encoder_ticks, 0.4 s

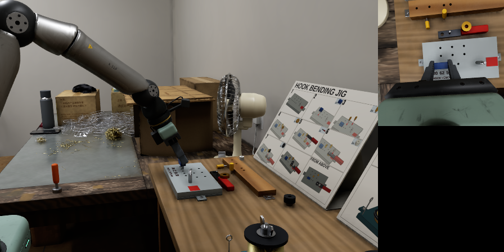R joints -23 18 -1 107 -18 31 36, 577 181 58, 46 1 -89, 1 -100 -1, 33. Torso joints 393. Base. Camera 376 -798 374, 22 95 -21, 97 -23 -1
1787,2255,2039,3265,1841,2396,2453,33,393,0,0,2048

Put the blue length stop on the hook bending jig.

1781,2261,2033,3269,1834,2387,2466,23,393,0,0,2048
